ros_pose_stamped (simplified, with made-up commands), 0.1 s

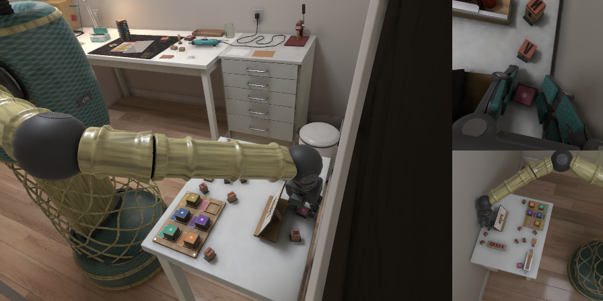R 971 -57 787, 7 30 -95, 98 -22 0, 41. Base. Camera 991 -582 1427, -33 70 -64, 93 35 -10
pose: {position: {x: 0.9707, y: -0.0572, z: 0.7874}, orientation: {x: -0.772, y: -0.617, z: -0.121, w: 0.096}}
gripper: {position: 0.0409}
base: {forward: 0.0000, left: 0.0000, turn_left: 0.000}

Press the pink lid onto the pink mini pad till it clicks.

pose: {position: {x: 0.9709, y: -0.0575, z: 0.7870}, orientation: {x: -0.772, y: -0.617, z: -0.121, w: 0.096}}
gripper: {position: 0.0189}
base: {forward: 0.0002, left: 0.0000, turn_left: 0.000}
